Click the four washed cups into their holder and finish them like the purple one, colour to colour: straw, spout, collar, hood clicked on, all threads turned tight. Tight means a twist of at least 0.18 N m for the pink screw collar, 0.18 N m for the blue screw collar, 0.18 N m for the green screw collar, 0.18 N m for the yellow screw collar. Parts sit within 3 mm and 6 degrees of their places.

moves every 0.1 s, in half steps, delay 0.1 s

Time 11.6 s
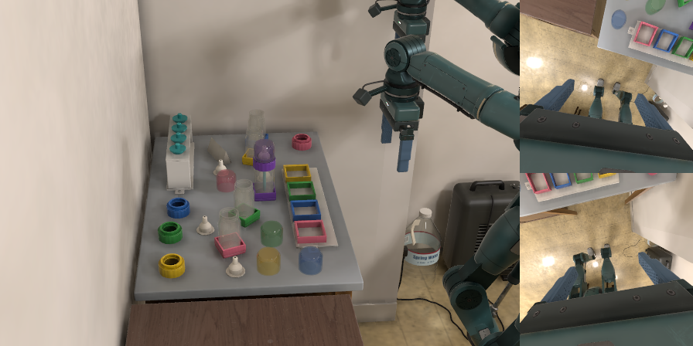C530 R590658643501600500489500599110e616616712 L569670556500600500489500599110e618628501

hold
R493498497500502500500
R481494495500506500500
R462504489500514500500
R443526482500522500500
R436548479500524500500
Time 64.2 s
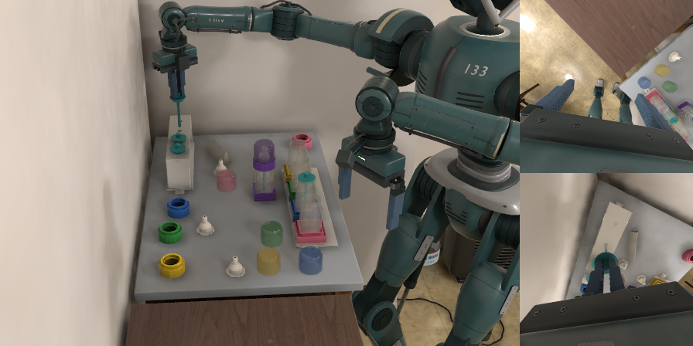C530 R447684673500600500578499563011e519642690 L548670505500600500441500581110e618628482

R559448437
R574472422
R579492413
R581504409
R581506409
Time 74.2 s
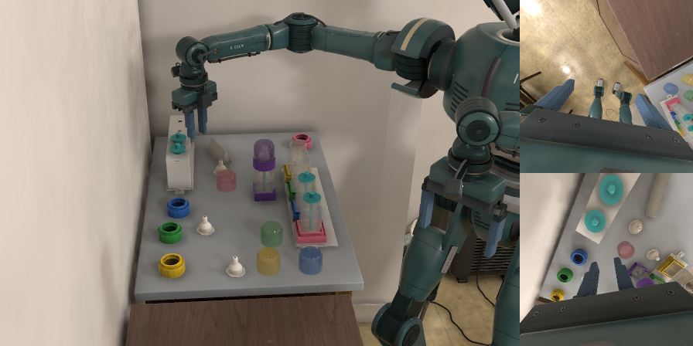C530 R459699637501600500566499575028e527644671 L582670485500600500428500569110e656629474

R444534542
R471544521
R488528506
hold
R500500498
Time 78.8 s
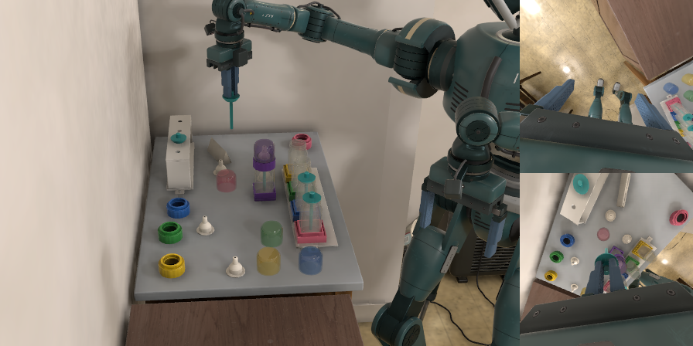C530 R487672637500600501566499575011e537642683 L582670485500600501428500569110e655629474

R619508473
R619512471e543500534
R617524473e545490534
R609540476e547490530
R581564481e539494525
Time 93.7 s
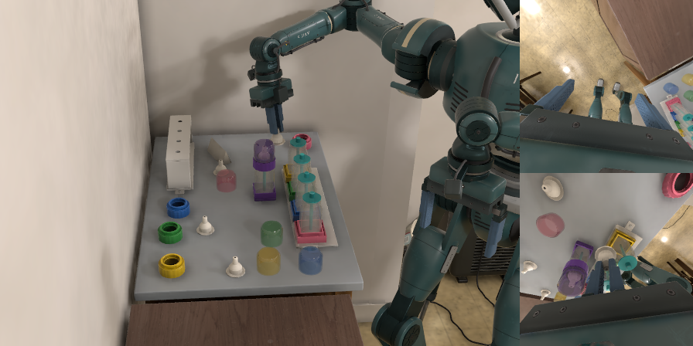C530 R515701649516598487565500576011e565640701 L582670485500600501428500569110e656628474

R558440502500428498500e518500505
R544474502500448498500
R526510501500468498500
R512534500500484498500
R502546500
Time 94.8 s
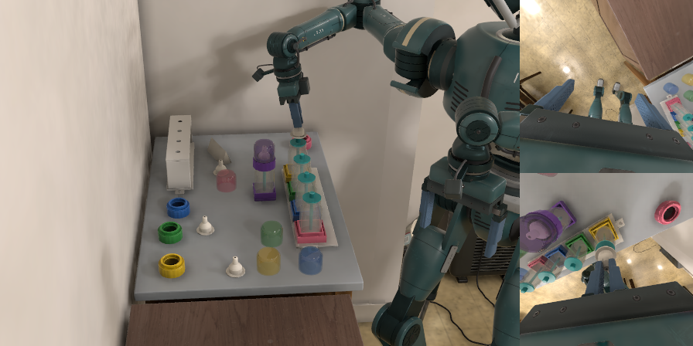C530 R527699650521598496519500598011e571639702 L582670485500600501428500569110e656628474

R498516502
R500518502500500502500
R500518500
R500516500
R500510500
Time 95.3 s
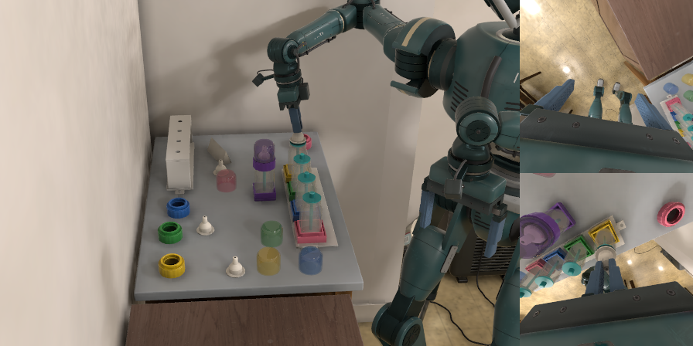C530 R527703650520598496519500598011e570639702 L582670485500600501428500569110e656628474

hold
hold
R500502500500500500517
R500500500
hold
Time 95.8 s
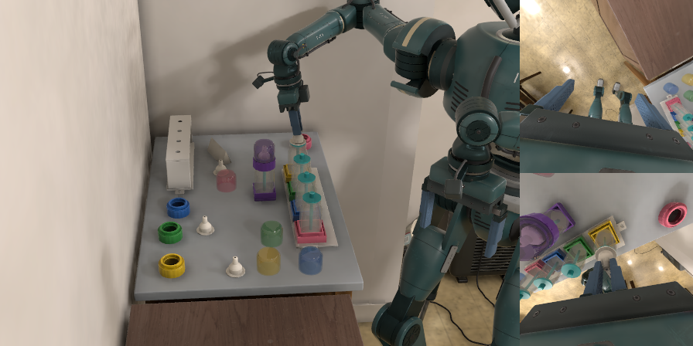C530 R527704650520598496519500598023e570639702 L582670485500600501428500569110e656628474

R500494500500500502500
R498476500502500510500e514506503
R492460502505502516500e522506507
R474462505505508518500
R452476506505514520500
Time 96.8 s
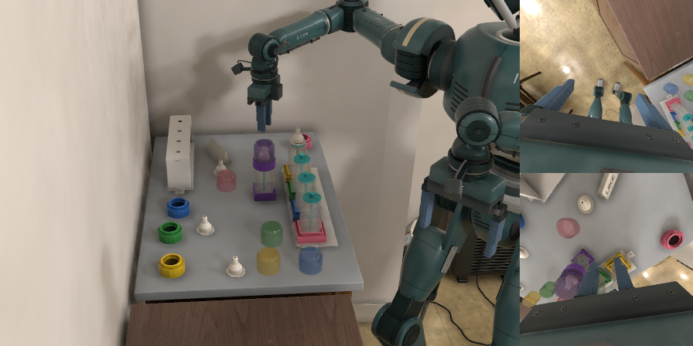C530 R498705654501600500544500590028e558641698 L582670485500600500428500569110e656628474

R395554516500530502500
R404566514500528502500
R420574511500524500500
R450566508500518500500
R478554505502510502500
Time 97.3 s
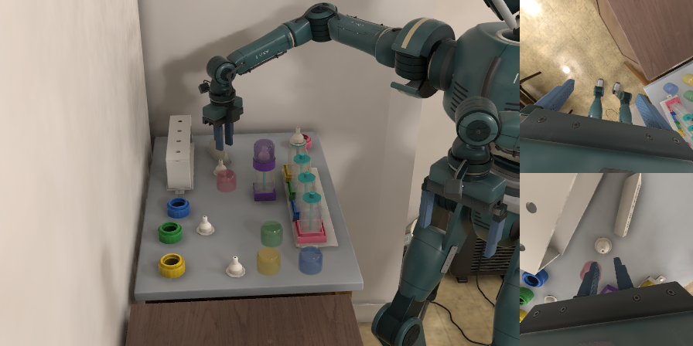C530 R476721657501600499563500577028e542643688 L582670485500600500428500569110e656628474

R494530502
R500510500500502502500
hold
hold
R500516500
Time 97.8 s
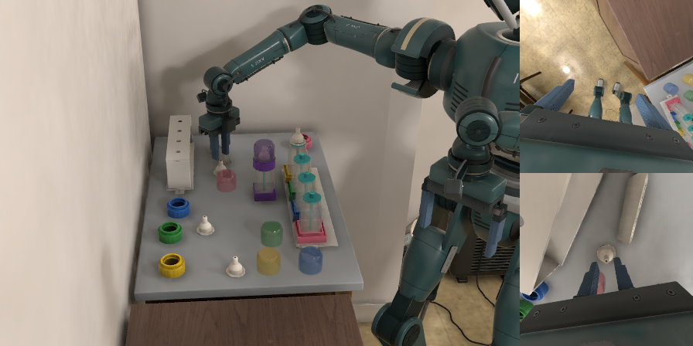C530 R475726658500600500566500575028e539643685 L582670485500600501428500569110e656628474

R500530500
R500530500
R500522502
R500512502
hold
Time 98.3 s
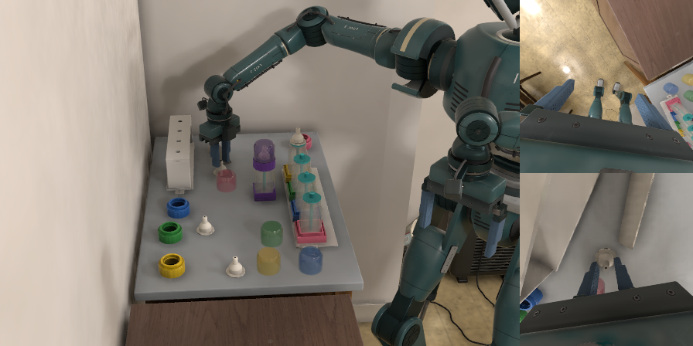C530 R475733658500600500566500575028e537644683 L582670485500600501428500569110e656628474

hold
R500500498500500500482
hold
R500500500
hold
R500494500
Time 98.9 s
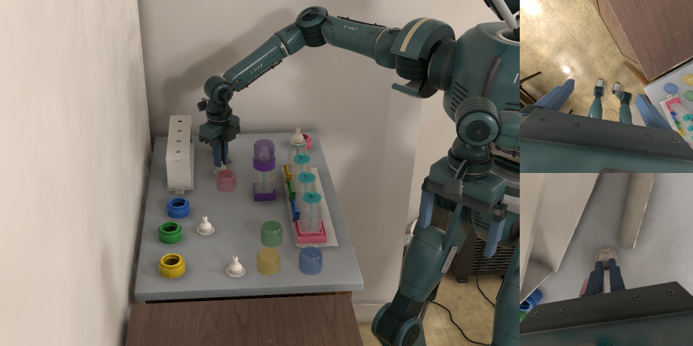C530 R475733658500600500566500575011e537644683 L582670485500600501428500569110e656628474

R502474500500500500497
R504446498
R516416491e529496527
R531396483e539498533
R551396472e543498532
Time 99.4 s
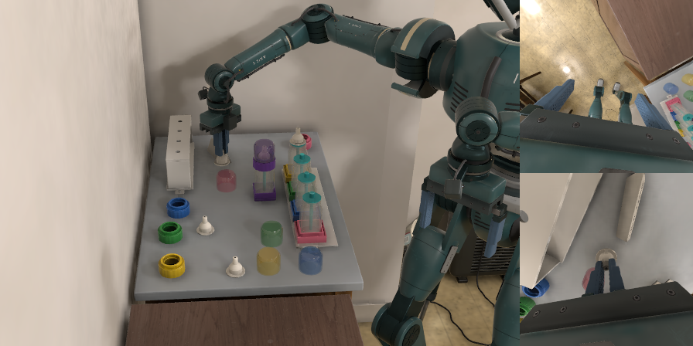C530 R477718656500600500566500575011e543643689 L582670485500600501428500569110e656628474

R567404463500500498500e543500530
R580416455
R590428448
R596442444
R602450440
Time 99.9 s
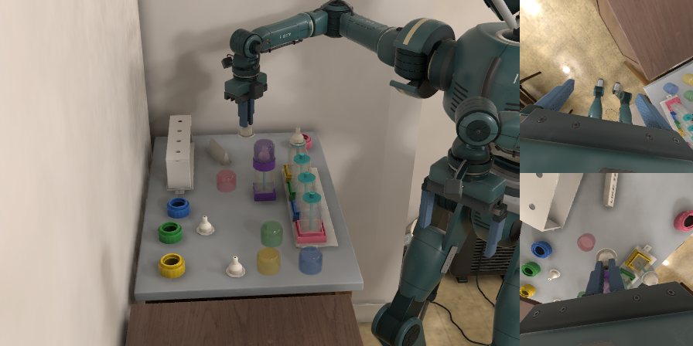C530 R495696646500600500566500575011e552642695 L582670485500600501428500569110e656628474

R606464440498500498500e518506511
R604482442e510508506
R588514449e504502502
R568542459500500498500e500498502
R543554474
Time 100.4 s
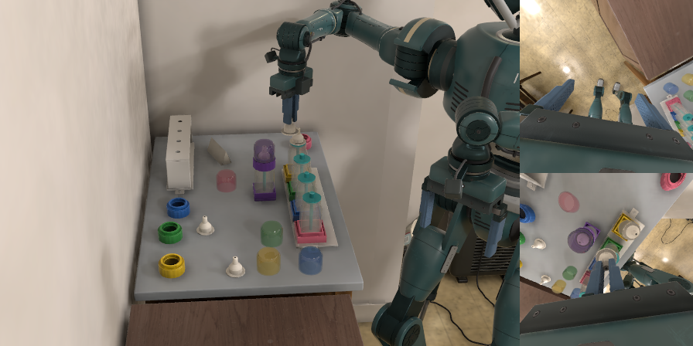C530 R522689631499600500566500575011e557643697 L582670485500600501428500569110e656628474

R520554487
R506532496
R502510500
hold
R500500500
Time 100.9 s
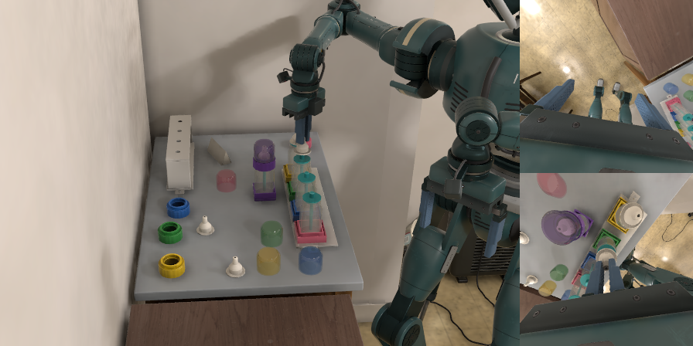C530 R528699628500600500566500575011e557642697 L582670485500600501428500569110e656628474

hold
R498506500
R498512502
R500514502
R500516500
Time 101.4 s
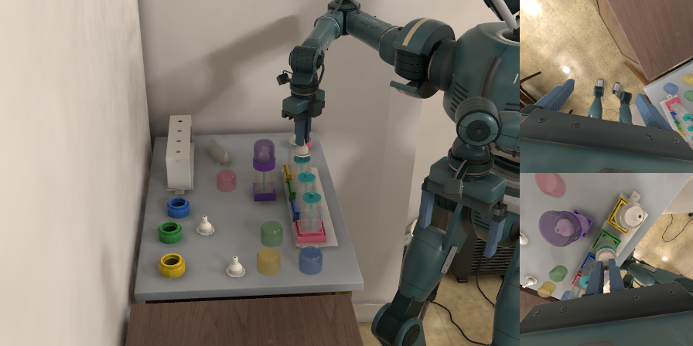C530 R528701628501600500566500575011e557642697 L582670485500600501428500569110e656628474

R500518500
R500518500
R500510500
R500504500
hold
hold
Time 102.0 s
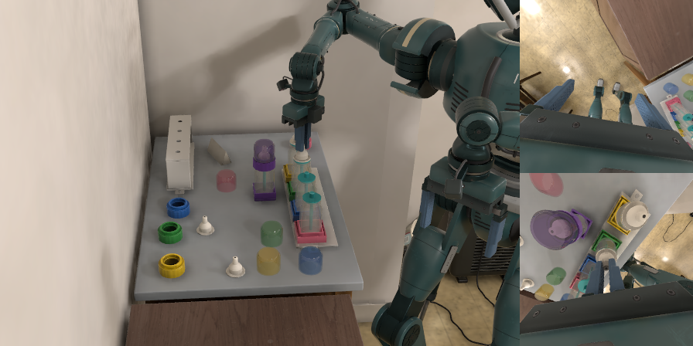C530 R528705628500600500566500575011e556641697 L582670485500600501428500569110e656628474

R500502500500500500518
R500500500
hold
R500494500
R500474500
R496458496
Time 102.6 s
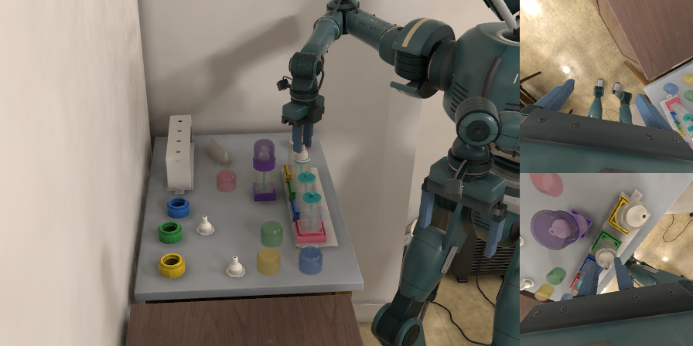C530 R528704628500600500566500575029e556641697 L582670485500600501428500569110e656628474

R479458485
R457472472
R430498457
R412522443
R401536436
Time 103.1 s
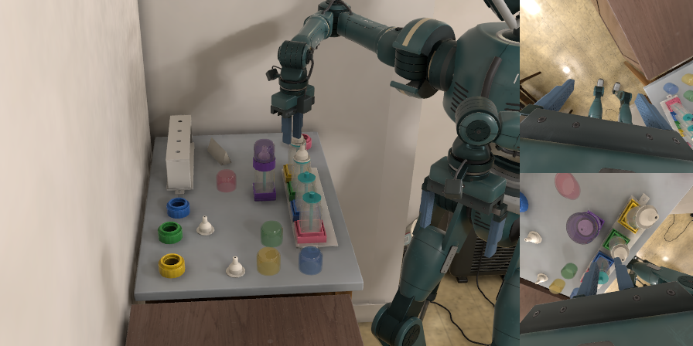C530 R516697621501600500566500575029e542642688 L582670485500600500428500569110e656628474

R399540436
R399540436
R399538436
R399540436e441510412
R399542436
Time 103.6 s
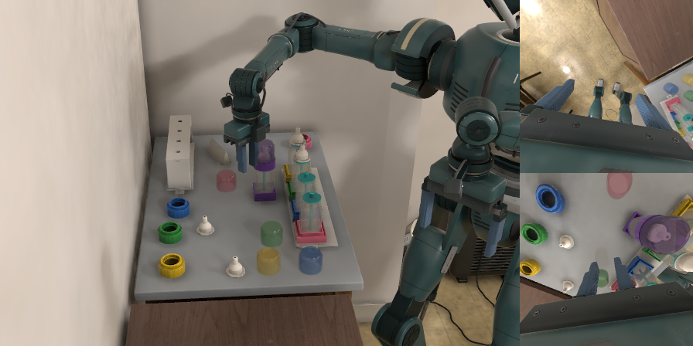C530 R492707605501600500566499575029e526645670 L582670485500600500428500569110e656628474

R408552442
R422566451
R449566470
R475554487
R490532498
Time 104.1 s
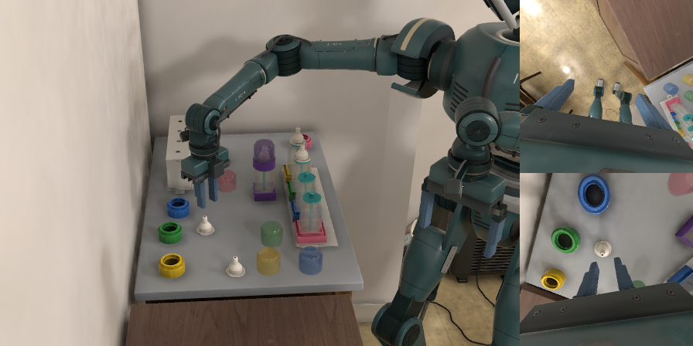C530 R470722590501600500566499575029e516650646 L582670484500600500428500569110e656628474

hold
hold
hold
R500516500
R500532500
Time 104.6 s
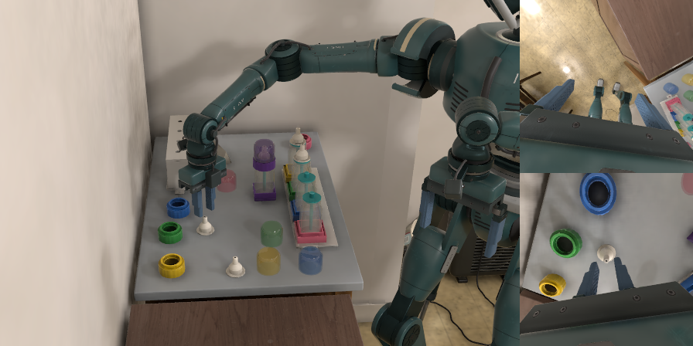C530 R468726590500600500566500575029e516652645 L582670485500600501428500569110e656628474

R500532500
R500522500
R500512500
hold
hold
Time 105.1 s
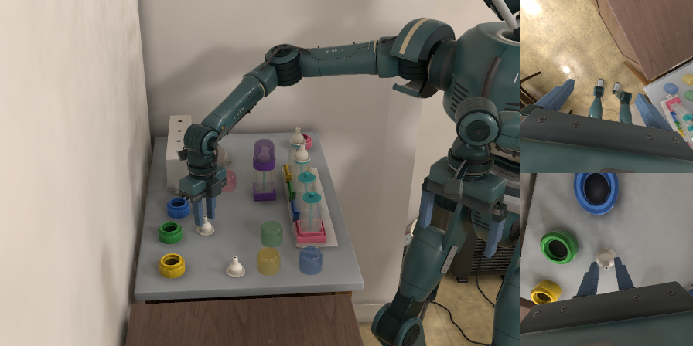C530 R469733590500600500566500575029e516655643 L582670485500600501428500569110e656628474

hold
R500500500500500500481
hold
hold
hold
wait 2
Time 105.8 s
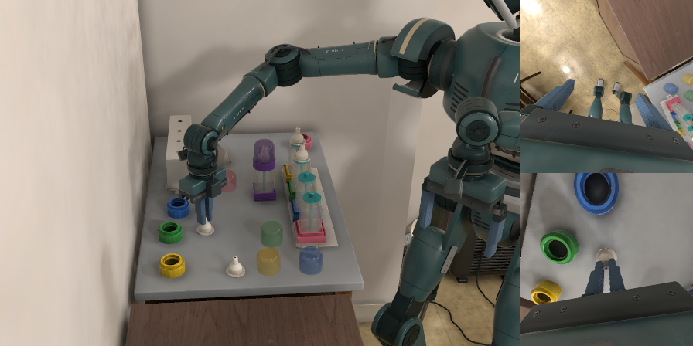C530 R469733590500600500566500575011e516655643 L582670485500600501428500569110e656628474

R504490500
R510470500
R534452497
R568444491
R594442488
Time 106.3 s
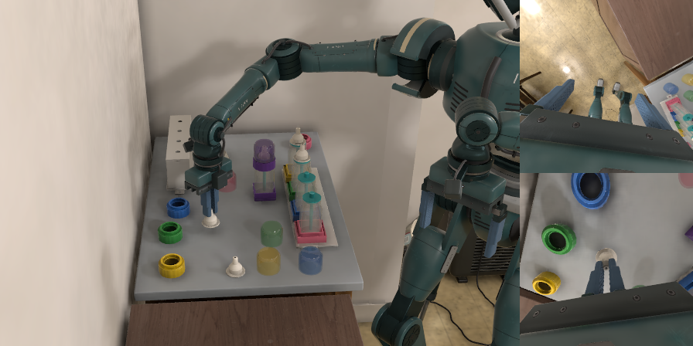C530 R477724589500600500566500575011e517651650 L582670485500600501428500569110e656628474

R606442488
R610442488
R612440488
R614440486e507482520
R614440486e502482508
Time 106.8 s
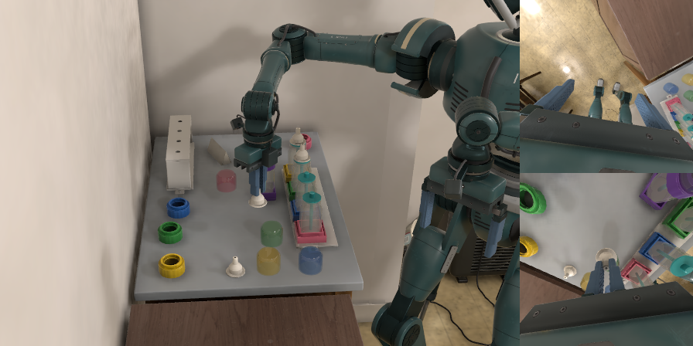C530 R504709586500600500566500575011e520647658 L582670485500600501428500569110e656628474

R608446488e498484500
R602454488
R582472489
R552500492
R526514497
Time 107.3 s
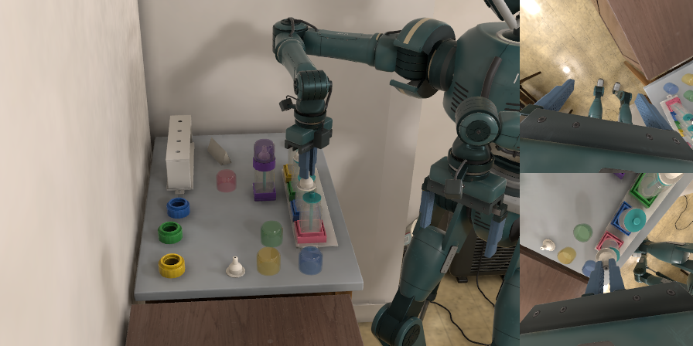C530 R529698583500600500566500575011e519643658 L582670485500600501428500569110e656628474

R510510500
hold
hold
hold
R500506500
R500512502
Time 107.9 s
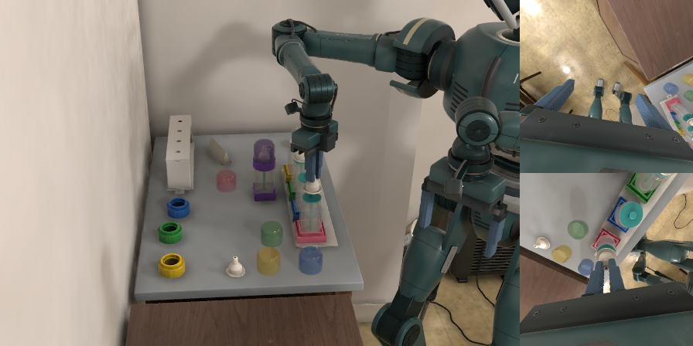C530 R531699583500600500566500575011e519644657 L582670485500600501428500569110e656628474

R498516502
R498518502
R500518500
R500518500
hold
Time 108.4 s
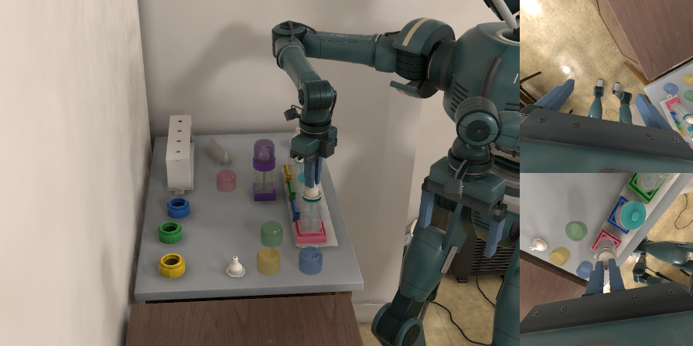C530 R531704584500600500566500575011e519645657 L582670485500600501428500569110e656628474

R500504500500500502500
hold
hold
R500502500500500500517
R500500500
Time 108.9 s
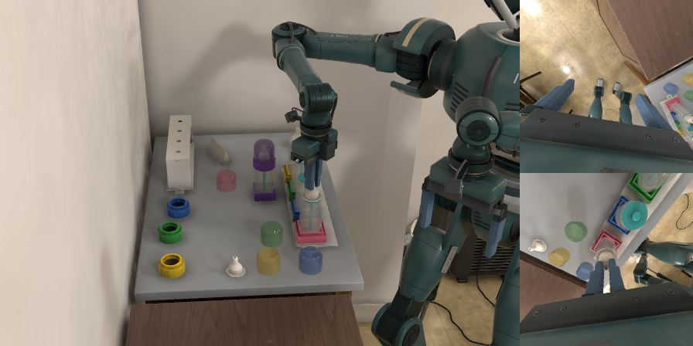C530 R531705584500600500566500575011e519645657 L582670485500600501428500569110e656628474

R500498500
R500492500
R500476500
R496460496
R481460485
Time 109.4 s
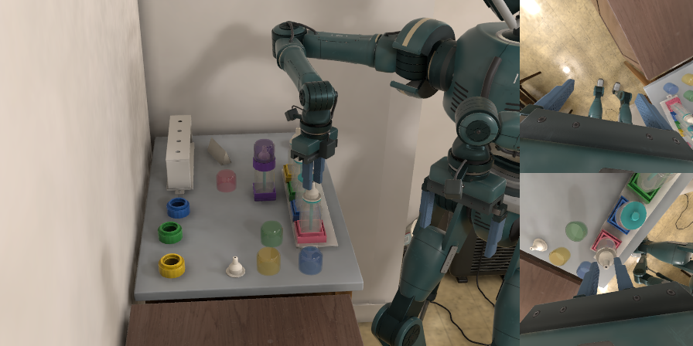C530 R531701584500600500566500575028e519644657 L582670485500600501428500569110e656628474

R463474471
R438502454
R420530441
R413546435e481506433
R407550430500500500500
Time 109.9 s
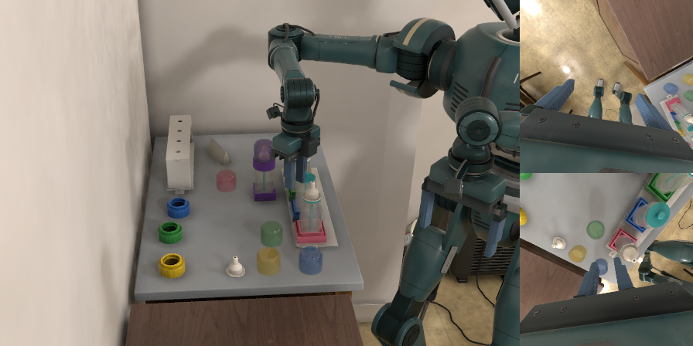C530 R518700574500600500566500575028e516645648 L582670485500600500428500569110e656628474

R407548430
R409554433
R420564441
R430574449
R455570466
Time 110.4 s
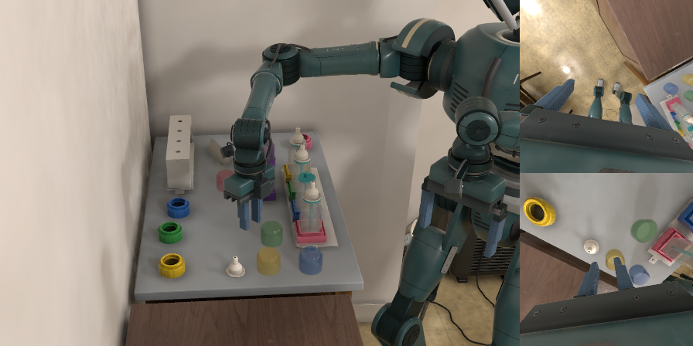C530 R494714555501600501566499575028e513650627 L582670485500600500428500569110e656628474

R479558485
R494532496
R498510500
hold
hold
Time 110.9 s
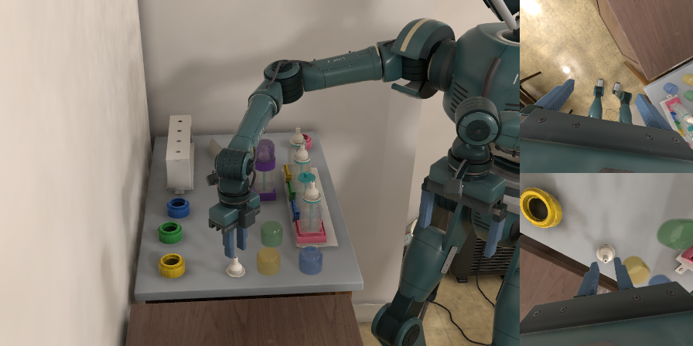C530 R488726551500600500566500575028e515655619 L582670485500600500428500569110e656628474

R500516498
R498532498
R498532500
R500522500
hold
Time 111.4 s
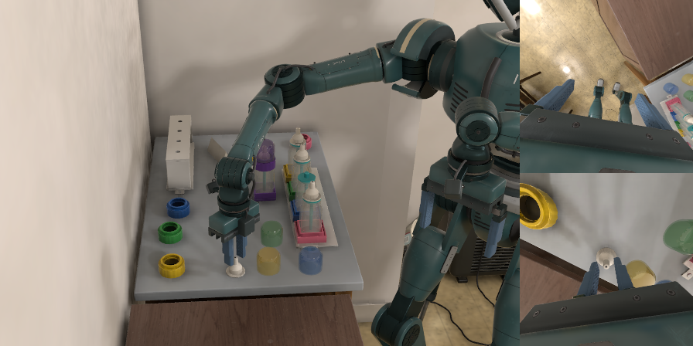C530 R488732551500600500566500575028e515657618 L582670485500600501428500569110e656628474

R500502500
hold
R500500500
R500500500500500500482
hold
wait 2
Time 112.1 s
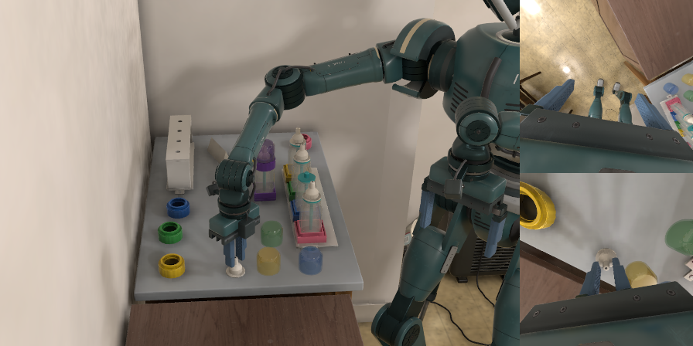C530 R488733551500600500566500575018e515658617 L582670485500600501428500569110e656628474

R500496500500500500497
R502476502
R506454510
R525438531
R544434556
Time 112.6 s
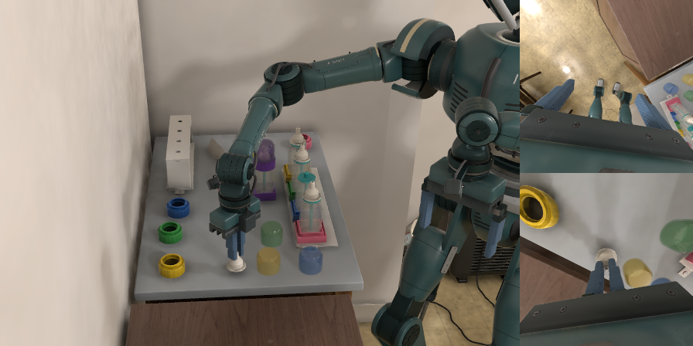C530 R488728551500600500566500575011e514655620 L582670485500600501428500569110e656628474

R555440574
R563446584
R565452586
R565452588
R567452587
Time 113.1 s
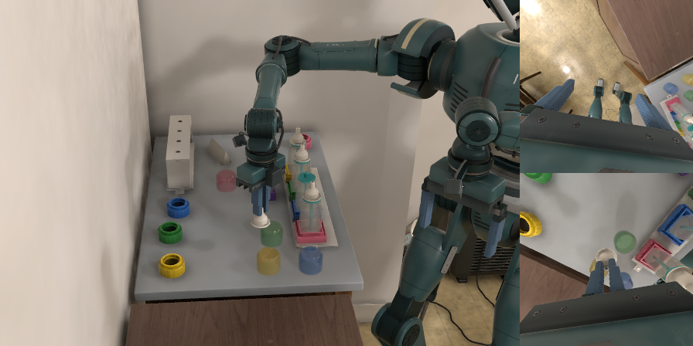C530 R503711571499600500566501575011e515648645 L582670485500600501428500569110e656628474

R567452587
R567452587
R565454586
R561466580
R551484566
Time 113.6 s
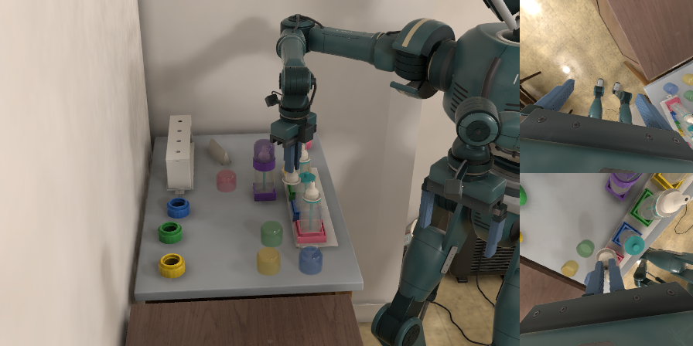C530 R522698595499600500566501575011e526644670 L582670485500600501428500569110e656628474

R534508545
R517526523
R506522508
R502508502
hold
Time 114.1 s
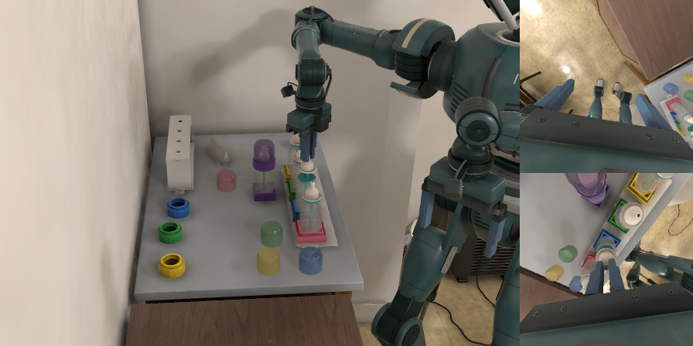C530 R530699606500600500566500575011e534643681 L582670485500600501428500569110e656628474

hold
R500506500
R498512500
R498514500
R500516500
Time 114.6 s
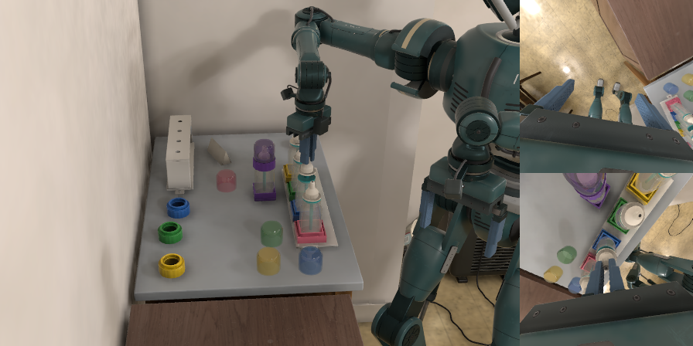C530 R530701606500600500566500575011e534643681 L582670485500600501428500569110e656628474

R500520500
R500518500
R500510500
hold
hold
R500504500500500500540
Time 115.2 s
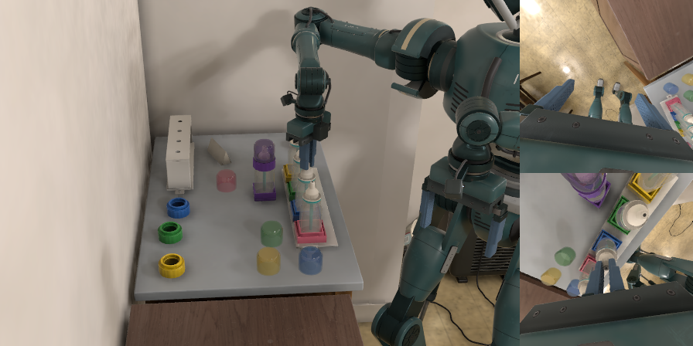C530 R530704606500600500566500575011e534643680 L582670485500600501428500569110e656628474

R500502500500500500540
R500500500500500500540
R500496500500500500540
R498480500500500500540
R494464502500500500540
R472464503500500500540
R448476504500500500540
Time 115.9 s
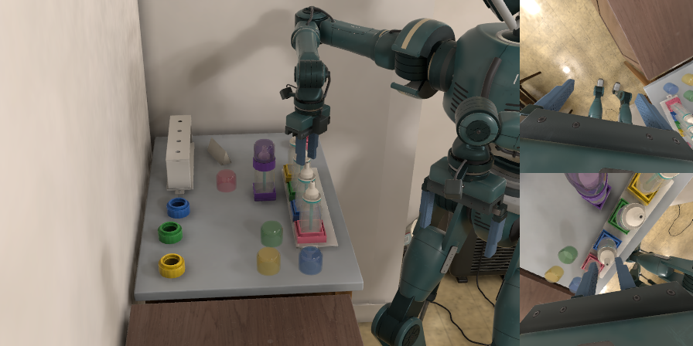C530 R528699606500600500566500575037e534643681 L582670485500600501428500569110e656628474

R420500503
R398522504
R390532506
R388534506
R388534506
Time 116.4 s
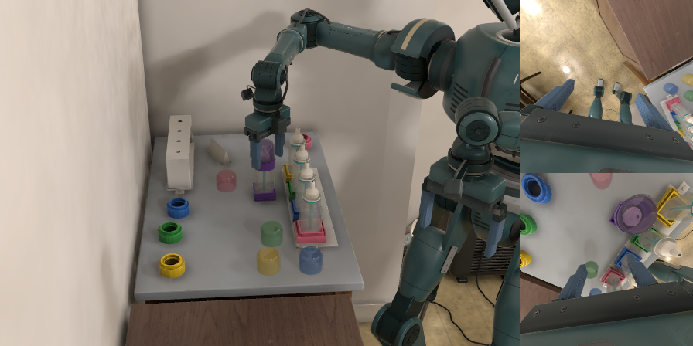C530 R503702607500600500566500575072e531644677 L582670485500600500428500569110e656628474

R388536506e468502457 Le502500500
R390536506
R386532506500500502500
R386538506
R390540506
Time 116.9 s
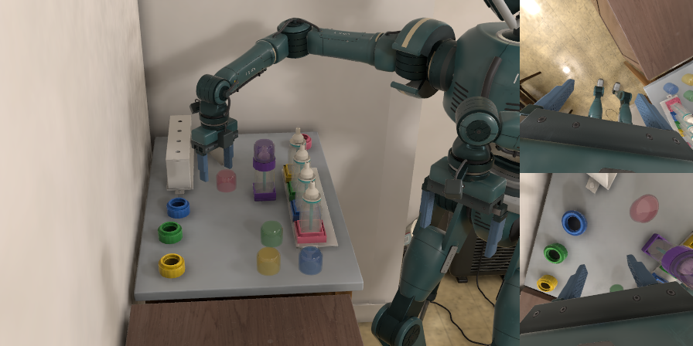C530 R472712609501600500566499575072e523645665 L582670485500600500428500569110e656628474

R406550506
R420562503
R446562502
R474552501
R492530500
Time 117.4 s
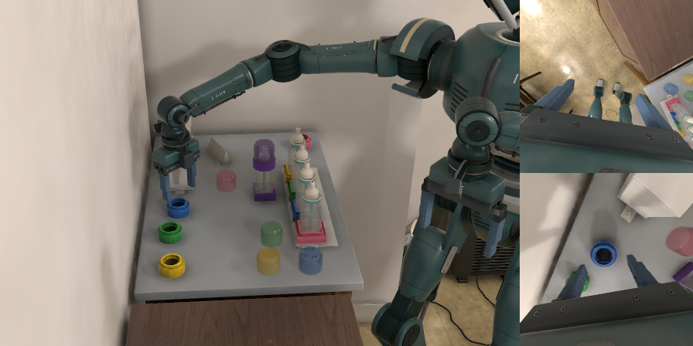C530 R451727610501600500566500575072e516652644 L582670484500600500428500569110e656628474

hold
hold
R498516498
R496534498
R498540498
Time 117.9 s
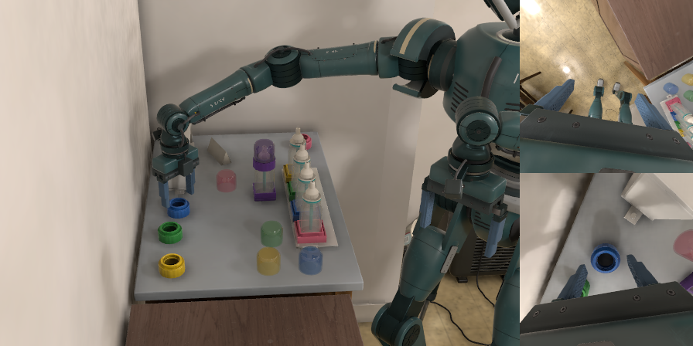C530 R450733610500600500566500575072e515656640 L582670485500600501428500569110e656628474

R500538498
R500524498
hold
hold
hold
R500500502500500500481
